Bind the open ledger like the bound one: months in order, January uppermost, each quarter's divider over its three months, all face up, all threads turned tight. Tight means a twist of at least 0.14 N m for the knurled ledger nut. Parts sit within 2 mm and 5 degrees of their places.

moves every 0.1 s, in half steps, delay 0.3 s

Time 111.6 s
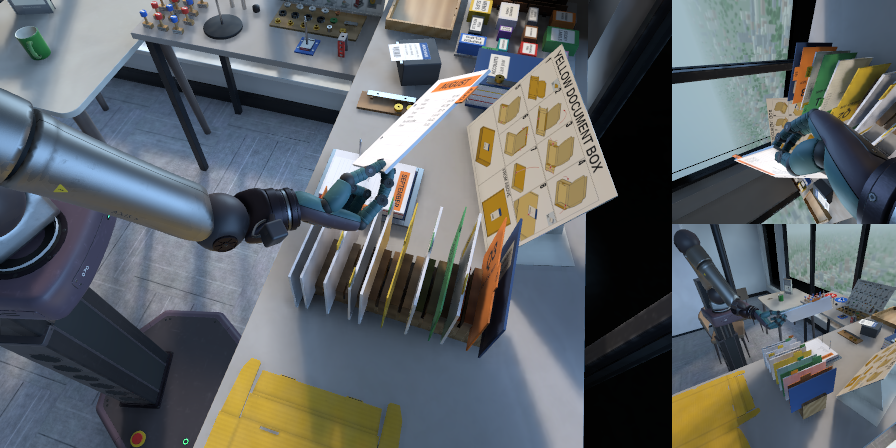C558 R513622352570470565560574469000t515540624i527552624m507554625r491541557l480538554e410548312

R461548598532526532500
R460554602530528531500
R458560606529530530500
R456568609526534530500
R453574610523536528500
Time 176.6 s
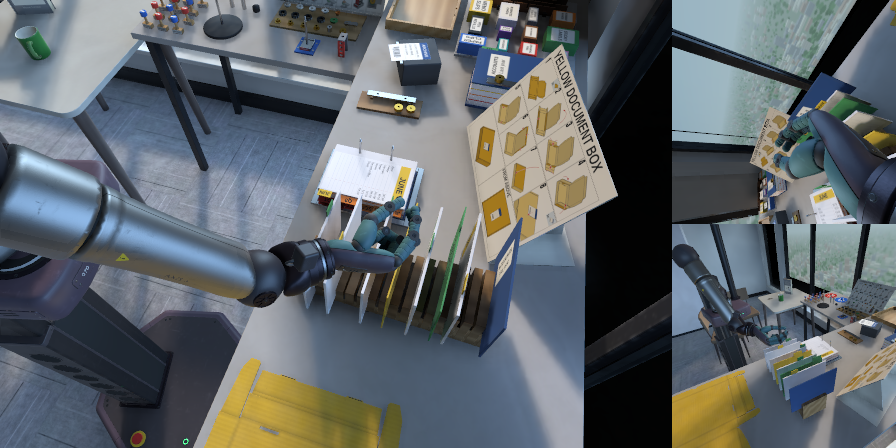C558 R523635339554488584580538454009t515535624i523559625m506559625r490540566l479539559e422560302

R545580377456486475500
R544598398465490481500
R541612422475494487500
R537616455484496492500
R531610484
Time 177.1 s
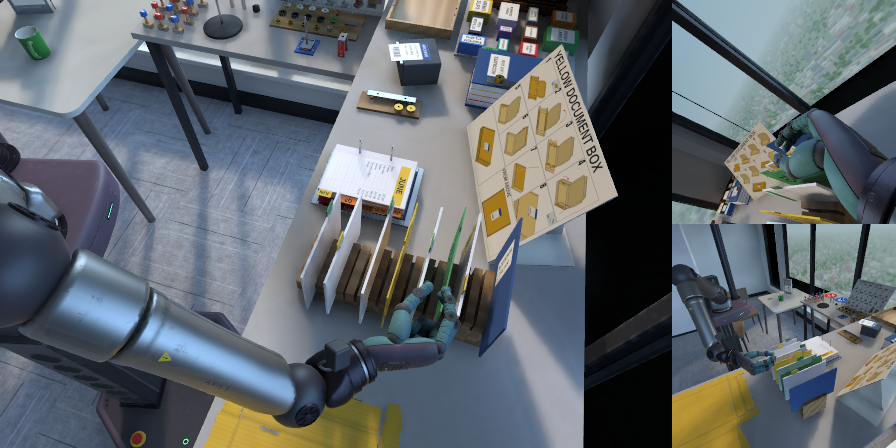C558 R533648311542507591590507458009t515535624i523559625m506559625r490540566l479539559e429577291

R522586506
R514562518
R508534517
hold
hold
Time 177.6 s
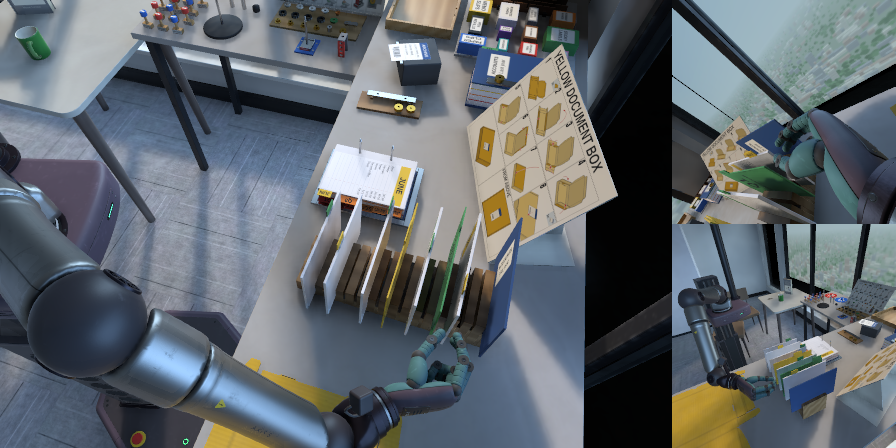C558 R540669304540513591592499460009t515535624i523559625m506559625r490540566l479539559e438599287

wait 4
R496498502
R498498503
hold
hold
R502498513
R507498523497500501500
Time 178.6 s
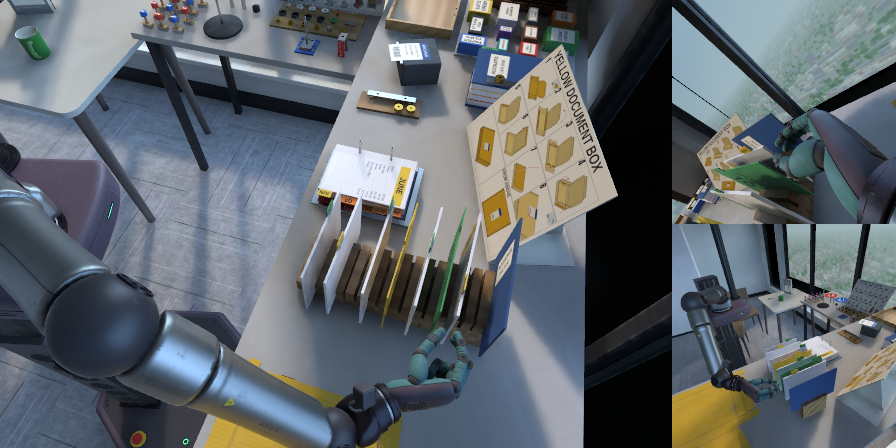C558 R541673306540513591591499459009t515535624i523559625m506559625r490540566l479539559e439603287

R511498532
R513498536
R511500535
R509498531
R505498522
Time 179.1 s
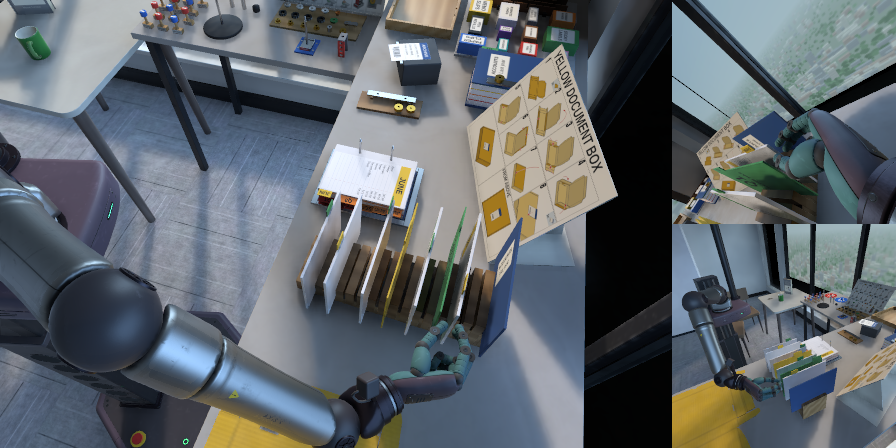C558 R542673309540514590591499459009t515535624i523559625m506559625r490540566l479539559e440602289

hold
hold
Rt500498501
hold
Rt499498501
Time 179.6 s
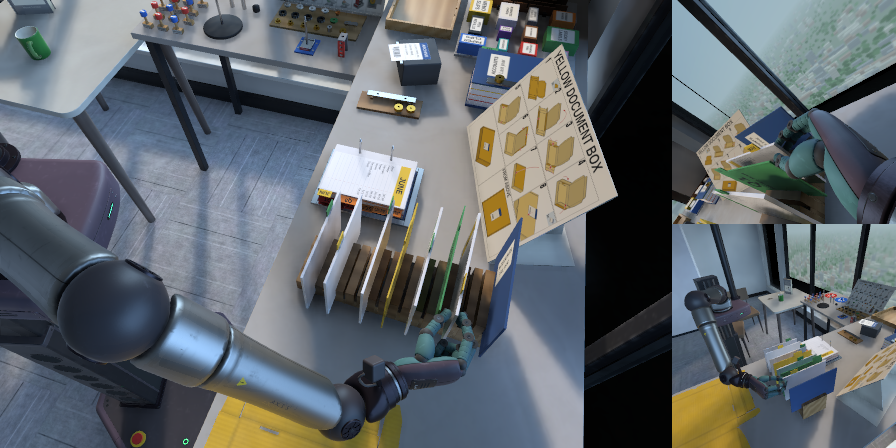C558 R544673314540514590591499459008t515536624i523559625m506559625r490540566l479539559e442602291

Rt500504500i500496500m500495500
Rt500505500
Rt500505500i500495500m500495500
Rt500500499i500495500m500500499
Rt500503499i500499500m500498499
Rt502518494i499494497m499491496r500500499l500500499
Rt504532485i497487493m499484492r500500497l500500497
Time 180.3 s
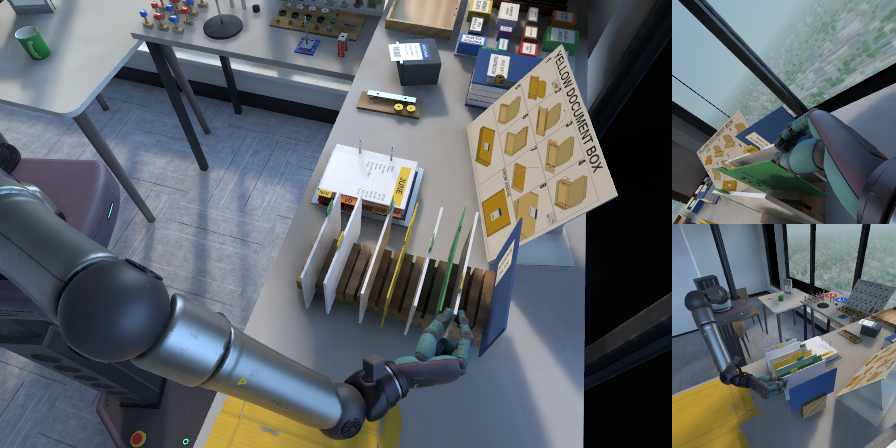C558 R544673314540514590591499459002t515538625i524555626m506556626r490540566l479539559e442602291

Rt506540477i496481490m498480488l501500497
Rt505538478r500500497
Rr500500497l501501498
Rl501501498
Rr500500497l500500498
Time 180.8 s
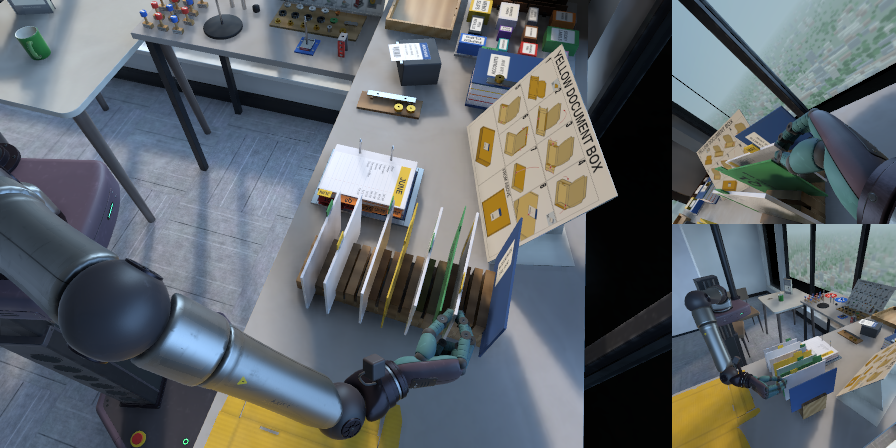C558 R544673314540514590591499459000t515541624i521555625m508555625r490540563l479539557e442602291

Rl500500498
Rr500501497l500500498
hold
Rl501498501
hold
hold
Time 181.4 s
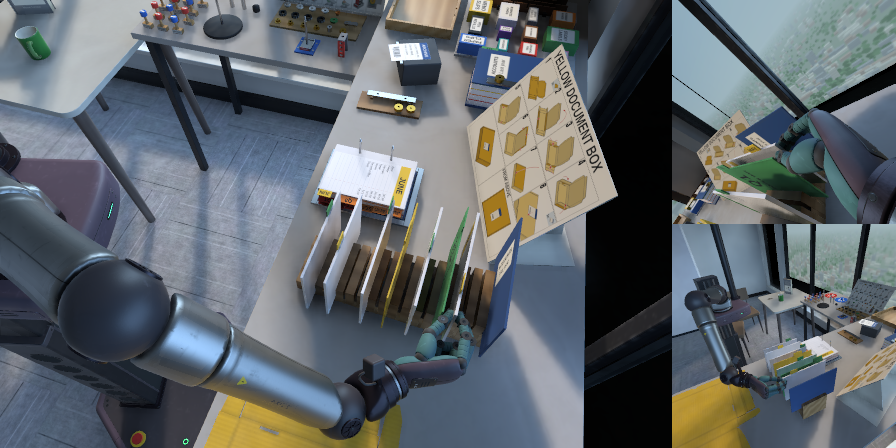C558 R544673314540514590591499459000t514541624i520555625m507555625r490541558l479540553e442602291

hold
hold
hold
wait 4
R496494495
R493486489
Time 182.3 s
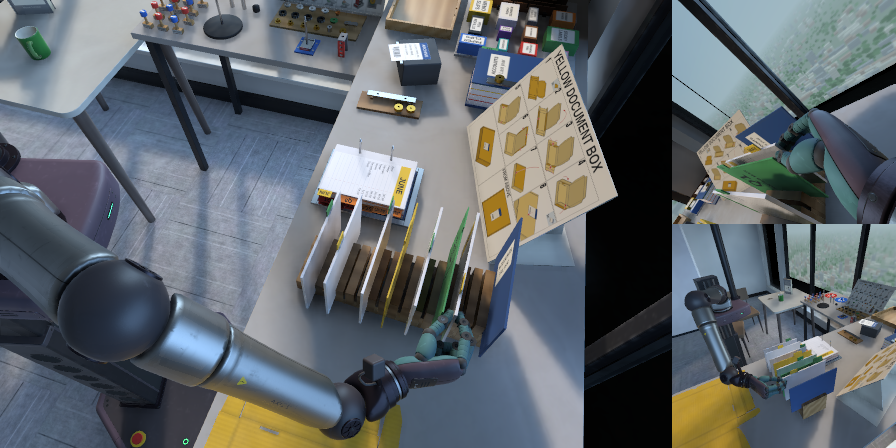C558 R544673314540514590591499459000t514541624i520555625m507555625r490541558l479538554e442602291

R492466483
R491442480
R492416486e476440497
R494394491
R495376497
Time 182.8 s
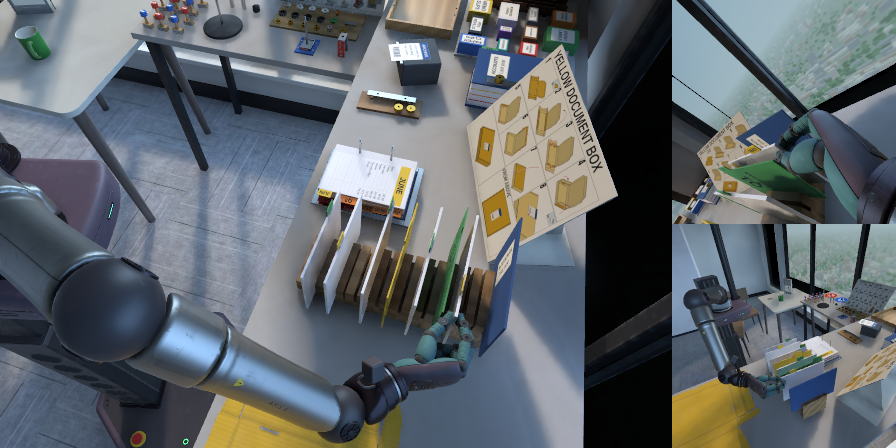C558 R544670312540514590591499459000t514541624i520555625m507555625r490541558l479538554e441601291

R497364501
R499358502504500500500
R500360504506500501500
R502368508513504506500
R505378515521508508500
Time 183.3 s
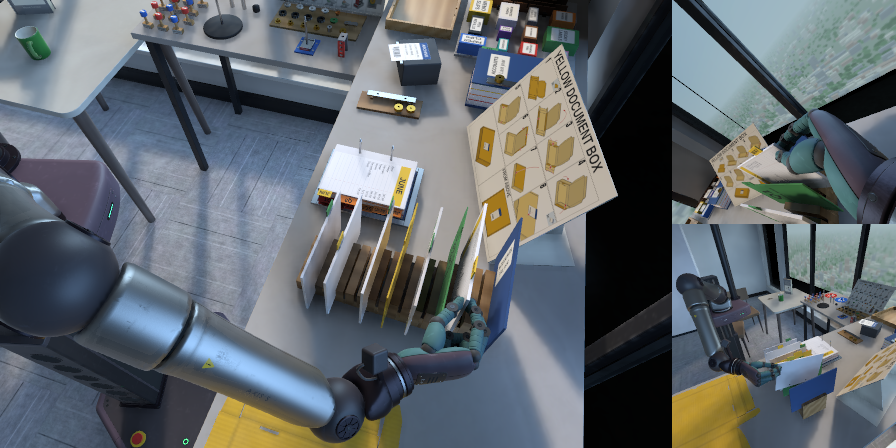C558 R543648311540515590591499459000t514541624i520555625m507554625r490541558l479538554e436585292

R503400530529512513500
R499422544536516518500
R488446558540518520500
R478464569541518521500
R471482576543518522500
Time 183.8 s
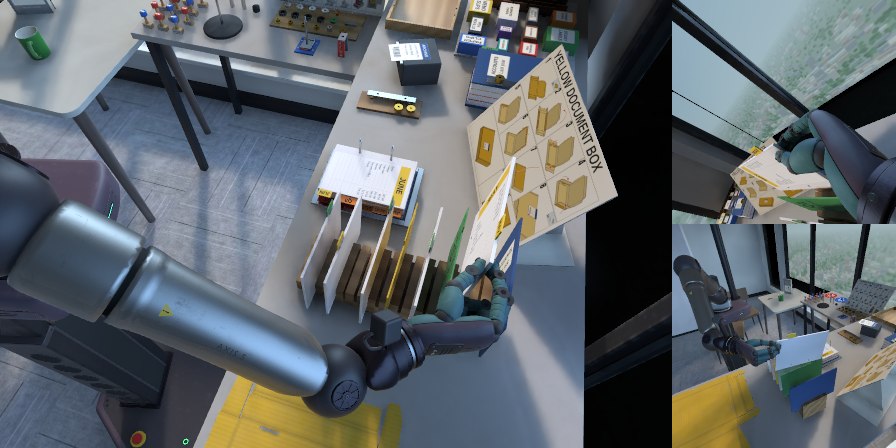C558 R544624313544506590589510456000t514541624i520555625m507555625r490541558l479538554e429570298

R466494582541520521500
R461506586541520521500
R457512589540520523500
R454520589540520523500
R453524591539522524500
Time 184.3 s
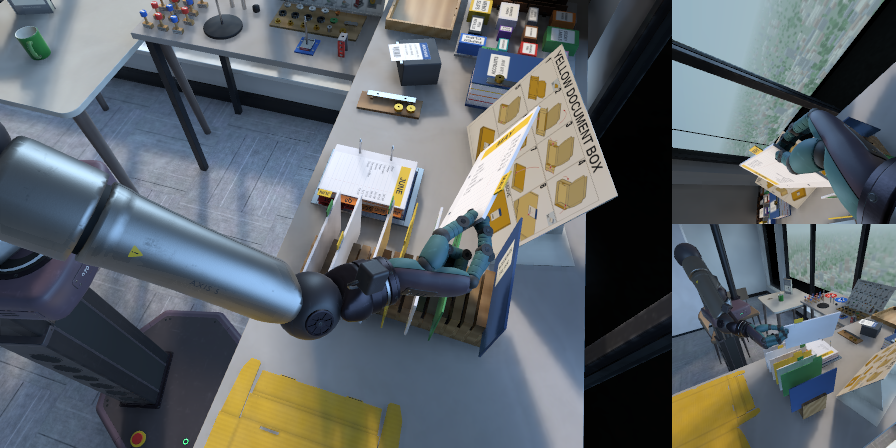C558 R541617326555490583581533451000t514541624i520555625m507555625r490541558l479538554e423560304

R450530592539522524500
R448532595537524523500
R447536594537524523500
R444540595537526523500
R441544595536526525500
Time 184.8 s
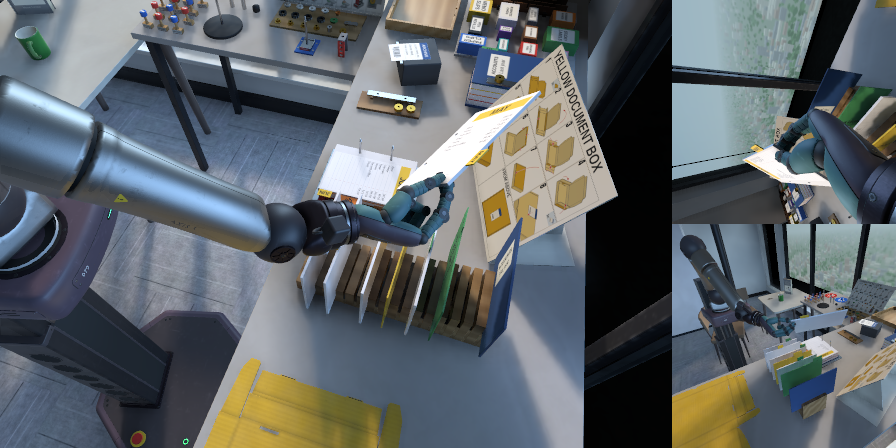C558 R533621343569479570566558453000t514541624i520555625m507554624r490541558l479538554e420553313

R440548597535526524500
R438550600535528524500
R436554604535530524500
R433560604533532523500
R432566606531532522500e530522584
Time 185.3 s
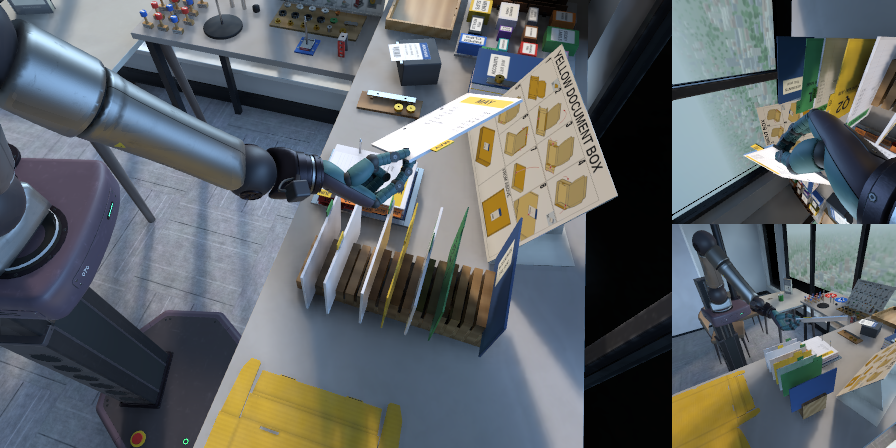C558 R522630364584476548545580461000t514541624i520554625m507554624r490541558l479538554e421550327

R429570607530532521500
R429574607528534520500
R429578604527534517500
R428582601524534515500
R429588595521534511500
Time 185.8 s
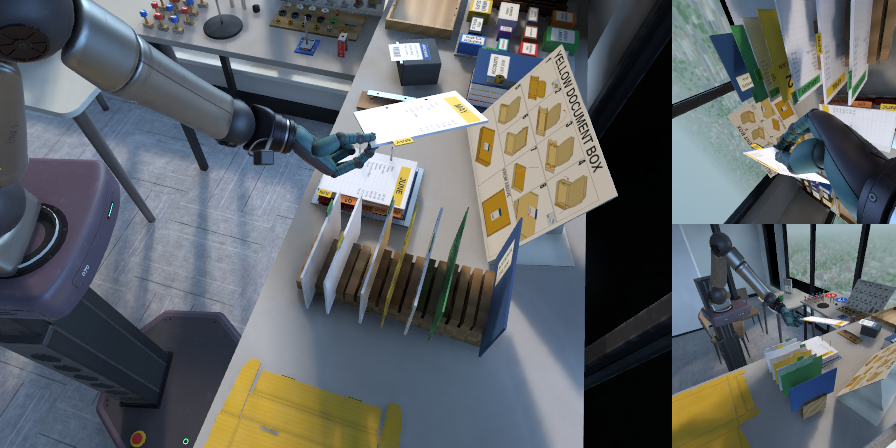C558 R510643385595482524525593473000t514541624i520554624m507554624r490541558l479538554e426553342

R428592590520534510500
R431598582517534506500
R432600571514532504500
R441592557511528502500
R452578543509522501500
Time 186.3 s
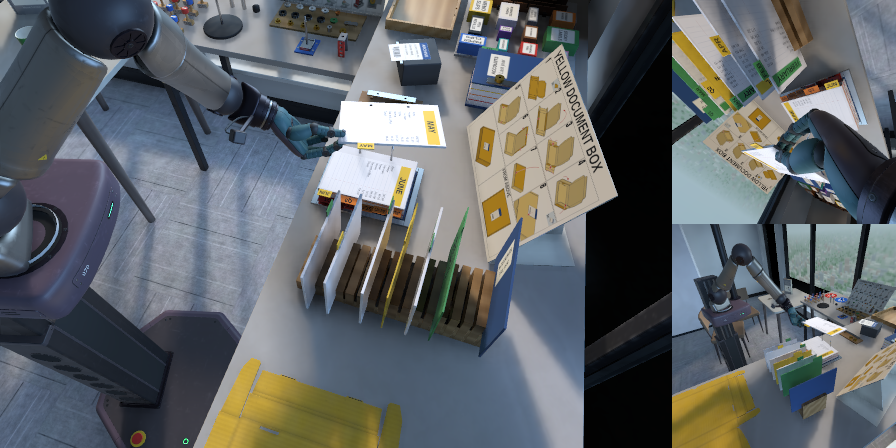C558 R497661405599489498511598484000t514540624i520554624m507554624r490541558l479538554e435566361

R468550525506514499500
hold
hold
hold
hold
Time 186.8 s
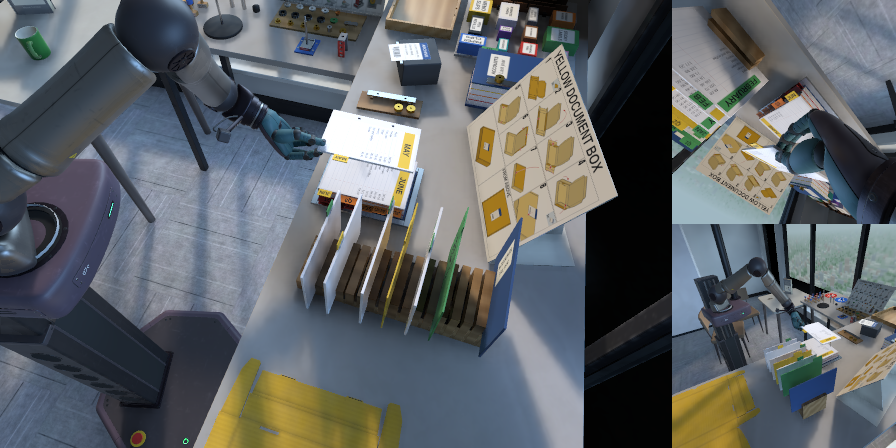C558 R487677414598491481507599489000t514540624i520554624m507554624r490541558l479538554e440583377

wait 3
R498498496
hold
hold
R500516493497504498500
R502532489492508497500
R502544489492508497500
